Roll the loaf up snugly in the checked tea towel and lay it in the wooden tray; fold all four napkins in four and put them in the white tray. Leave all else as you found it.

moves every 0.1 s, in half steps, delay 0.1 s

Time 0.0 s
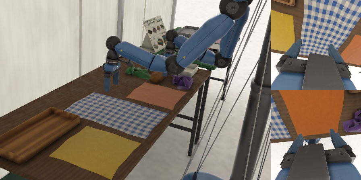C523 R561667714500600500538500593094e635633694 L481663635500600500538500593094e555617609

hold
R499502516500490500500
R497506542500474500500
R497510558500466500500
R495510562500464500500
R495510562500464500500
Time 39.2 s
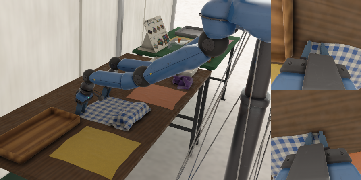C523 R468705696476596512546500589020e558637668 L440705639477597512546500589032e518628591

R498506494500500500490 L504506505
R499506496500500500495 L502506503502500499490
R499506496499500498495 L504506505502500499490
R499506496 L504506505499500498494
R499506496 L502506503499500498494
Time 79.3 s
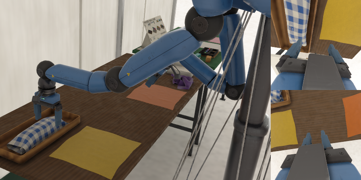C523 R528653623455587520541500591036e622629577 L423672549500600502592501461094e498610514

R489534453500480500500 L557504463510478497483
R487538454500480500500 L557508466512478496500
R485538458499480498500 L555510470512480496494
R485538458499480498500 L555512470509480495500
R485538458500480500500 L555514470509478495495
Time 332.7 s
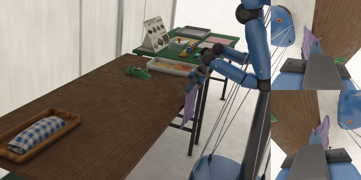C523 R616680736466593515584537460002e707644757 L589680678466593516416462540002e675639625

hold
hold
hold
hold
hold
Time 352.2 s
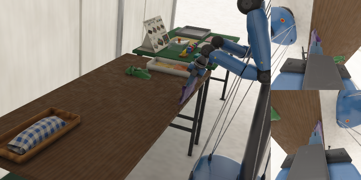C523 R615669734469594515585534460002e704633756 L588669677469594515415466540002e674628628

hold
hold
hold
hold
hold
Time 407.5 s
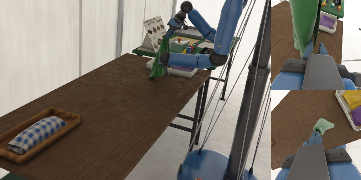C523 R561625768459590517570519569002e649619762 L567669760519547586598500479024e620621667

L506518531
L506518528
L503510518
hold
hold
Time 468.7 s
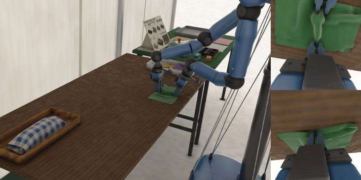C523 R554705730516599493539500592003e617615742 L579705720472595512540500592014e643646649

R501504502500500500505
hold
L500504500500500500504
hold
R501504502500500500495 L500504500499500498495
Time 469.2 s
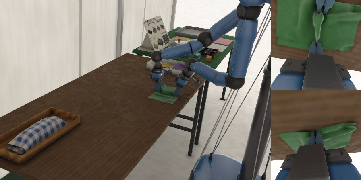C523 R554705730515599493539500592007e618616742 L579705720472595512540500592008e644646649

hold
hold
L500504497500500500500
hold
L502504499
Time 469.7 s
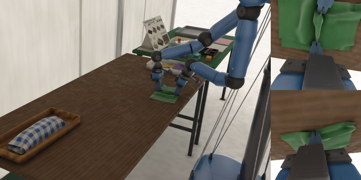C523 R554705730515599493539501592002e618616742 L579705720472595512540500592002e643646649

hold
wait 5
R500498500e494490499 L502500499
R500486500e494476499 L502486499e500482500
R500468500e497462500 L500468500e500466500
R500454500500500500500e500458500 L500454500e500458500
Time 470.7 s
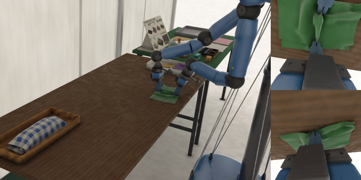C523 R554703730516599493539500592002e618612742 L579702720472595512540500592002e643642649

R503448500e506464501 L502450499e500458500
R503450500e506466501 L502452499e500460500
R500460500e499458498 L500460500e500460500
R500476500e492454499 L500476500e500464500
L500492500
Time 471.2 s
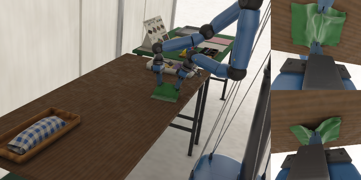C523 R554690730516599493539500592002e618601742 L579690719472595512540500592002e643631649

hold
hold
hold
hold
hold
R500470500500502500500 L500472500500502500500
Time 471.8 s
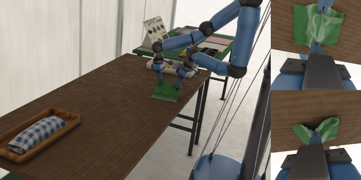C523 R554690730516598493539500592002e617600742 L579690719472595512540500592002e643630649

R501442502500506500500 L500444500500506500500
R504436505500506500500 L503438500500506500500
R505442506500506500500 L503442500500506500500
R505446506500506500500 L502446499500506500500
R505450506500508500500 L499452498500508500500
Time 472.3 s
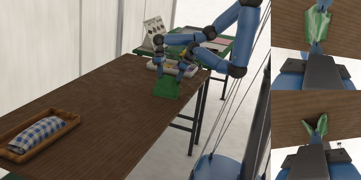C523 R554676731515599492544501590002e625608744 L580676720473595514544500590002e644630649

R506454508498516501500 L499456498497516502500
R510458513497526502500 L500458500495526504500
R515462519495530504500 L500460500495530504500
R520464525495530504500 L500464500495530504500
R522470526494530502500 L503470500495530504500
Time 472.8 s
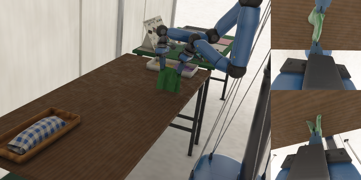C523 R557664735510599487561504579002e632613747 L579664719473595516562504579002e643631650

R524476527495530504500 L501474502495530504500
R522480528496530505500 L500480503495530504500
R520484530496530505500 L499484506496530505500
R522488528496530505500 L499486511498530507500
R525488532496530505500 L499488516496530508500
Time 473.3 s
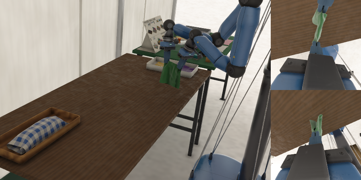C523 R563658743501598481581511558002e641619751 L579658720474595520581510557002e642631651

R526490533498530507500 L502488519496530508500
R527490535498530507500 L502490522496530505500
R527492535498532507500 L501492524496530505500
R527494535496532505500 L500492526498530507500
R527496535496530505500 L498494527498532507500
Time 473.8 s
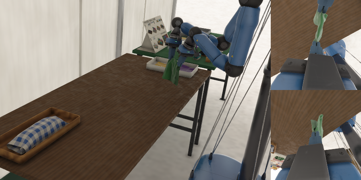C523 R570655753488597480594518531002e653625754 L579655726475594524593517531002e639630654

R526496533498530507500 L498498527498532507500
R526498533499534508500 L496498528499534508500
R526500533502536509500 L496498531500536510500
R527500535502536509500 L496498534502536509500
R529500534502538509500 L494498535502538509500
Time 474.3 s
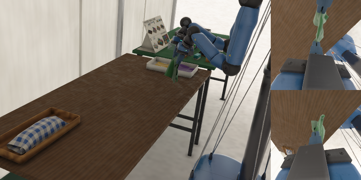C523 R578655762475596484597525500002e666628754 L578655734477592531597525499002e637630657

R527500532502538509500 L491500537502538509500
R526502533502538509500 L489502541502536509500
R527502535502538509500 L487502543502538509500
R526502533502534509500 L491502540502536509500
R516502518501520504500 L494500525502520506500
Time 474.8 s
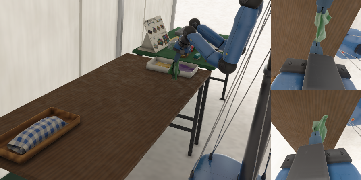C523 R585655772464593496588533466002e678630751 L575655746482590540588533466002e632629663

R506500505501508502500 L499498508500506503500
L500498500
hold
hold
hold
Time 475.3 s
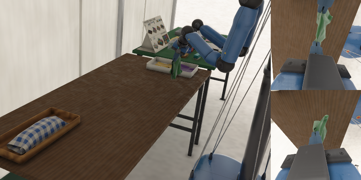C523 R586655773462592499585535461002e680630751 L575655748483589541585534461002e632629664

L500500500
hold
hold
hold
hold
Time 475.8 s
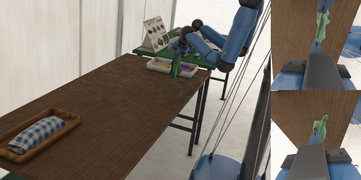C523 R586655773462592499585535461002e680630751 L575655748483589541585534461002e632629664

hold
hold
hold
R500500500
hold
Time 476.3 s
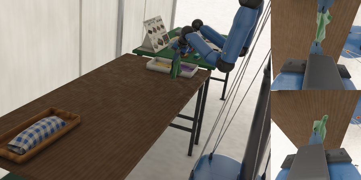C523 R586655773462592499585535461002e680630751 L575655748483589541585534461002e632629664

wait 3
B501497500
B502489500
B504479500
B505469501
B507461501
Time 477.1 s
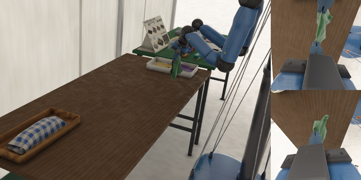C523 R587655778462593500585535461002e681630759 L576655753483589542585535461002e634629672

B508453500
B510447500
B510443501
B511441501
B511440501
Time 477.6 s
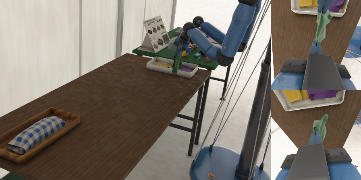C523 R594655807462593499585535461002e688630789 L583655782483589541585534461002e640629701

B511440501
B510441501
B510445500
B509450500
B508456501
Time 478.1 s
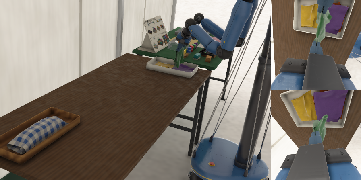C523 R602655839462592499585535461002e695630820 L590655814482590541586534461002e648629733

B507463501
B506472500
B504481500
B501490500
hold
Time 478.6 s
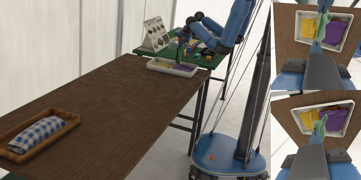C523 R605655856462592499586535461002e698630834 L594655830482590541586534461002e651629746

hold
hold
hold
hold
R495500506 L495500506 B500500500
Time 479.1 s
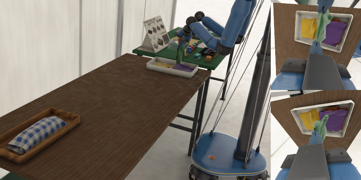C523 R605655854462593499586535462002e698630834 L594655829482589541586535462002e651629746

R471500518501500502500 L471500518501500502500
R445500527502500503500 L445498527502500503500
R432498533501500504500 L430500531501500504500
R430500534501502504500 L429500532501502504500
R433500534502502506500 L433500534501502504500
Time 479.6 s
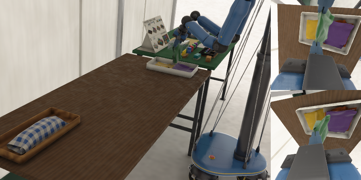C523 R593655861460592500585537462002e686629838 L582655835481589542585537462002e642626754

R436500535 L436500535502500506500
R439498532501500504500 L438498531502500506500
R438498531502500506500 L436498529502500506500
R435500530502500506500 L433500531504500505500
R430502534504500505500 L429502532504500505500
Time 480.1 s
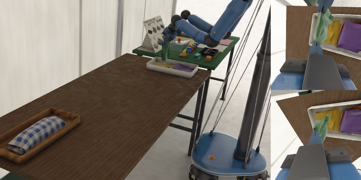C523 R575656870456590501583541462002e671624844 L563655845477587544583541462002e630619764

R426504535505502506500 L427504534502500506500
R426508535503502508500 L426508535502500506500
R432508533502500506500 L432510533502500506500
R441510528502500506500 L441510528502500506500
R456512521502500506500 L455512520502500506500
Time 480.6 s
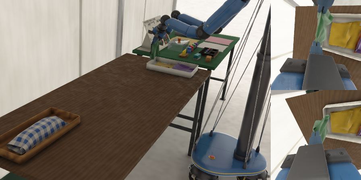C523 R555658879452588503581546463002e656615850 L543658854473585545581545462002e617608774

R473516514502500506500 L471514512502500506500
R488526507 L486526505
R497538502 L498540501500500500500
R502548499500500497500 L502548499
R503552498 L503552498499500498500
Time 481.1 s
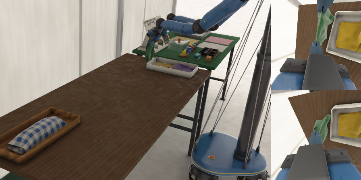C523 R549666882450586504580548463002e653613851 L538666856471584546580548463002e613603776

R515546493498500497500 L515546493498500494500
R530536487495500494500 L529536488497500492500
R544530481495502491500 L542530480497500492500
R550526476497502492500 L550526476497500492500
R550526476497500492500 L550526476497500492500
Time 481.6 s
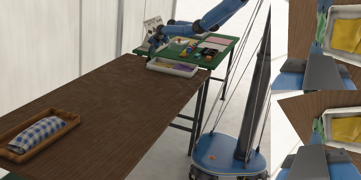C523 R556677878455589502582542462002e658617849 L545677853476586544582542462002e617607774

R545524480497500492500 L544524479497500492500
R539524482495500491500 L541524481495500491500
R538522483495500491500 L538522483495500491500
R536518485497500492500 L535520483495500494500
R535516483498500494500 L535516483496500495500
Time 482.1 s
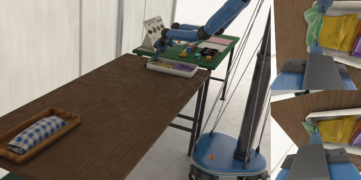C523 R568684873462592498585535461002e666621846 L556684848483590541585534461002e624614769

R535512483498500494500 L535512483498500494500
R533510484498500494500 L533510484498500494500
R532508485498500494500 L532508485498502494500
R529508488498500494500 L527506489496502495500
R515504493 L517504492498500497500
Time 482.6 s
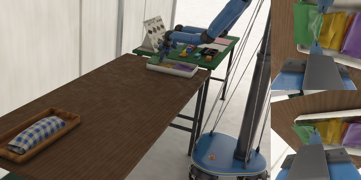C523 R577687869467594497587529460002e672624844 L566687844488591539587529460002e629618765

hold
R500500500
hold
R502500499 L502502499
R512508493499500498500 L511508494498500497500
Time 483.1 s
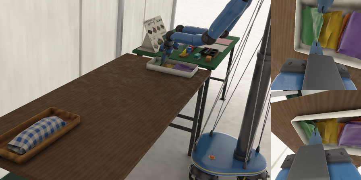C523 R578687868468595496587528460002e672624843 L567687843489592538587528460002e629618765

R524516489498500494500 L521516488498500494500
R526520488497500492500 L527520486498500494500
R524520489498500494500 L526522488498500494500
R524524489498500494500 L523522490497500492500
R521526488497500492500 L521524488497500492500
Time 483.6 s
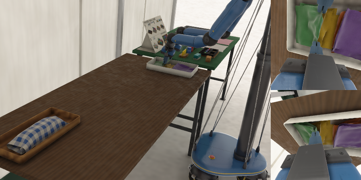C523 R584692866473596494589523460002e675625842 L573692840493593537589523459002e632620763

R518526491495500494500 L520526490496500495500
R515524493496500495500 L517526492496500495500
R512514496 L511516494
R504504499
hold
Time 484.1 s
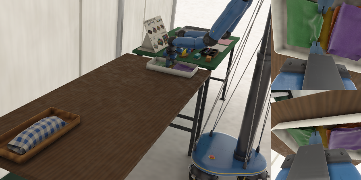C523 R588698864477597492590518459002e676626842 L577698838497594534590518459002e632620763

hold
hold
hold
R498504501 L498502501
R498508501500500500510 L498504501500500500510
R500506500500500500508 L500502500500500500508
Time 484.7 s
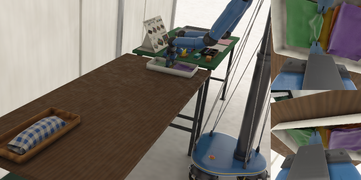C523 R588699864477597492590518459002e675625842 L577698839497594535589518459002e632620763

R506500498502502499518 L505500496500500500518
R512498496 L511500494
R512498493500500500518 L515498493500500500523
R514498492 L514496495
R514496495 L512494496
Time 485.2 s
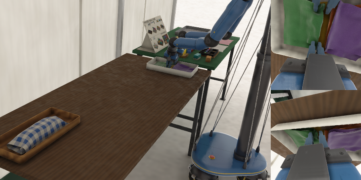C523 R591699863477597492589518459030e678626841 L579698837497594535590518459010e634621761

R509486495 L509488495
R508476497 L508476497
R503464498 L504464499
R502456499 L502456499
R500450500 L500450500
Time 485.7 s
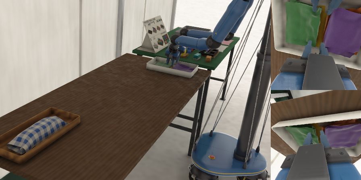C523 R592691862477597492589518459030e681627840 L581691837497594535590518459030e637623759

R500448500500500500506 L500448500500500500506
R503450500503500500500 L500452497497498502500
R507456502506500498512 L501456492494496505506
R512458503507500499500 L503458485492496506500
R515458503507500499506 L508460478492494506506
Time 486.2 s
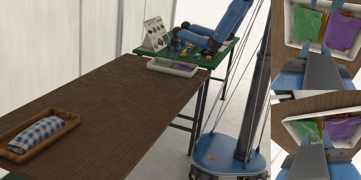C523 R594678862477597496589520460042e683628839 L581678835493595531590519461042e639624757

R522460506507500499500 L512460473491494507500
R526462505508500501506 L514462469491494507506
R531464504507500499500 L515464463492494506500
R534464504507500499506 L517466459492496506506
R538466506507500499500 L520468454492496506500
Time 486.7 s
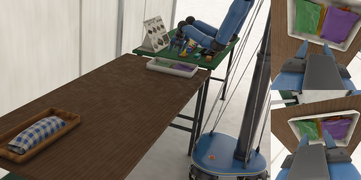C523 R601667864477597503589523461060e689629837 L585667825485596523591522464060e645627752

R538470506507500499500 L518472455492494506500
R524482504 L512484473
hold
L500500500
hold
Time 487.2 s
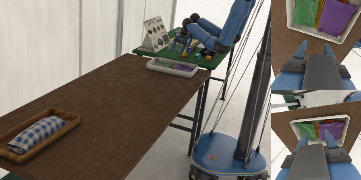C523 R607663865477597506589524462060e692630836 L588663819482597519591524466060e648628749

R499500498
hold
hold
hold
hold
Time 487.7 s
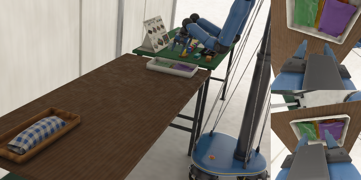C523 R606663864477597506589524462060e692630836 L588663819482597519591524466060e648628749

hold
hold
hold
hold
hold
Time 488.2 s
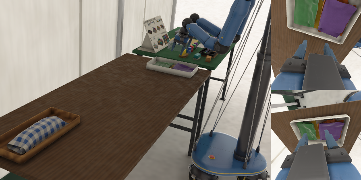C523 R606663865477597506589524462060e692630836 L588663819482597519591524466060e648628749

hold
hold
hold
hold
hold
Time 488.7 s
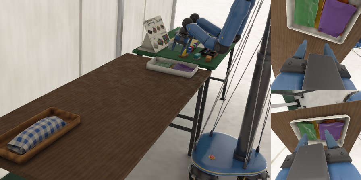C523 R606663865477597506589524462060e692630836 L588663819482597519591524466060e648628749

done
